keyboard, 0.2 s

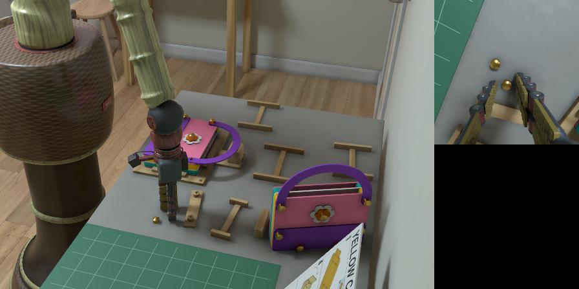R -118 950 1079, -1 100 1, -23 -1 97, 34. Base. Camera 973, 0 57 82, 100 0 0

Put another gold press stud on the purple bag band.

> x34
